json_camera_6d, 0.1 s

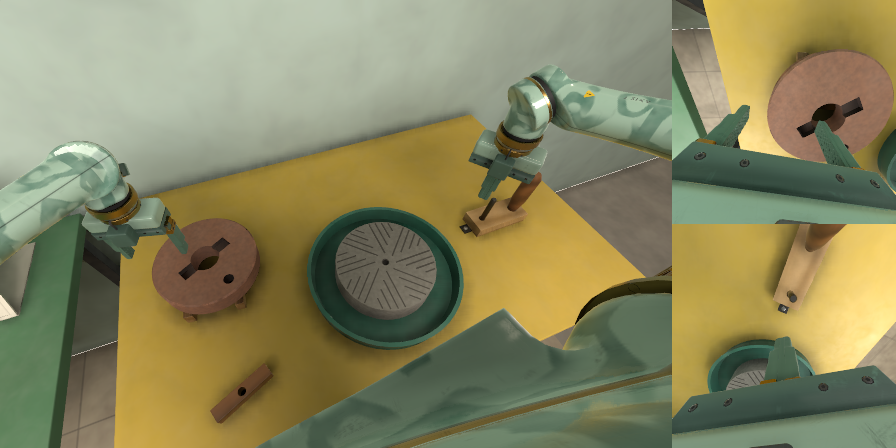R 308 -66 635, 0 59 81, 84 44 -32, 0. L -349 49 596, 0 59 80, 99 -9 7, 92. Base. Head -27 54. Camera 1406, 0 -59 -81
{"right": {"position": [0.308, -0.066, 0.635], "rotation": [0.546, -0.675, 0.496, 0.838, 0.440, -0.324], "gripper": 0.000}, "left": {"position": [-0.349, 0.049, 0.596], "rotation": [-0.110, -0.799, 0.591, 0.994, -0.087, 0.066], "gripper": 0.092}, "base": [0.000, 0.000, 0.000], "head": [-0.467, 0.938]}

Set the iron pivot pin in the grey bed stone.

{"right": {"position": [0.320, -0.071, 0.638], "rotation": [0.546, -0.675, 0.497, 0.838, 0.440, -0.324], "gripper": 0.040}, "left": {"position": [-0.347, 0.055, 0.601], "rotation": [-0.110, -0.799, 0.591, 0.994, -0.087, 0.066], "gripper": 0.092}, "base": [0.000, 0.000, 0.000], "head": [-0.467, 0.938]}
